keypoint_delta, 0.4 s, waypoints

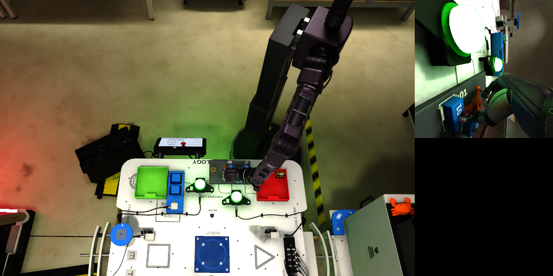R 105 1487 570, -20 76 61, -95 0 -31, 19, tips 12 18 104, 13 62 105, 5 36 62, -8 34 56, -17 33 50. Base. Camera 1523, 0 89 46, 100 0 0

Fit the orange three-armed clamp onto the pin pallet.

R499504503504500502496500499t500500500i500500500m500500499r500500500l500499501 B500500500
